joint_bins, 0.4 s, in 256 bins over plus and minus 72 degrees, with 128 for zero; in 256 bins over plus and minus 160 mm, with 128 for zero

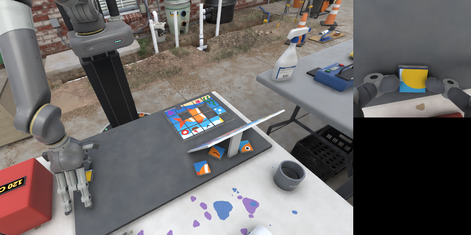R joints 23 57 -1 91 -7 34 -17, 611 -235 24, 4 -1 -100, 96 -28 4, 39, tips 0 -32 158, 30 117 163, 0 31 160, -30 118 163. Torso joints 812. Base. Camera 1075 -62 590, -66 30 -69, 48 87 -8

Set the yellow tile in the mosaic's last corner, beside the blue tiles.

127 124 127 130 128 130 129 41 128 128 128 128 128 128 128 128 128 128 128 128 128 128 128 128
